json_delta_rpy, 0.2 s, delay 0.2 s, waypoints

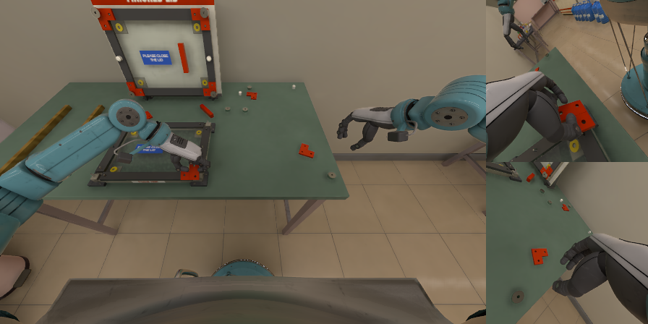R 493 -319 138, 1 0 -100, 95 31 1, 34, tips 15 22 125, 24 71 125, 6 71 125. L 427 151 70, -7 0 -100, 0 100 0, 14, tips 17 -26 106, 18 -66 108, 6 -44 64. Base. Head 0 55. Camera 160 0 501, 57 0 -82, 0 -100 0

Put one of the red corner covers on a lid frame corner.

{"right": {"position": {"x": 0.6, "y": -0.5, "z": -0.5}, "grip": 0.36, "thumb": {"thumb_x": -0.2, "thumb_y": 0.1, "thumb_z": 0.0}, "index": {"index_x": 0.0, "index_y": 0.1, "index_z": 0.0}, "middle": {"middle_x": 0.0, "middle_y": -0.4, "middle_z": -0.1}}, "left": {"position": {"x": 12.0, "y": 0.0, "z": -10.0}, "rotation": {"roll": -0.4, "pitch": 16.2, "yaw": -0.1}, "grip": 0.11, "thumb": {"thumb_x": -0.4, "thumb_y": -2.2, "thumb_z": -1.3}, "index": {"index_x": 0.0, "index_y": 3.7, "index_z": -2.1}, "middle": {"middle_x": 0.0, "middle_y": -0.1, "middle_z": 0.0}}, "base": {"forward": -0.1, "left": -0.2, "turn_left": 0.0}, "head": {"pan": 0.1, "tilt": 0.0}}
